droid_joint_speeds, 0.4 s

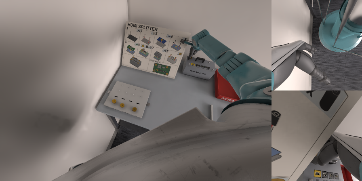R joints 41 52 -30 49 27 -59 60, 492 -659 950, 0 0 -100, 42 -91 1, 18, tips 15 23 124, 16 70 125, 7 43 74. L joints -34 12 -9 79 10 -49 6, -22 257 644, -71 0 -70, -70 3 71, 96, tips 15 12 123, 21 -106 124, 4 -106 125. Torso joints 437. Base. Head -26 57. Camera 94 -30 1480, 49 -23 -84, -43 -90 0

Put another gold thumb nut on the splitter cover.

[-0.39, 0.32, 0.13, 0.78, 0.13, -0.34, 0.25, 0.78, -0.001, -0.004, 0.000, 0.000, 0.005, 0.000, 0.000, 0.000, 0.000, 0.00, 0.00, 0.00, 0.00, 0.00, 0.00, 0.00, 0.00, 0.000, 0.000, 0.000, 0.000, 0.000, 0.000, 0.000, 0.000, 0.000, 0.000, 0.000, 0.000, 0.000, 0.00, 0.00]
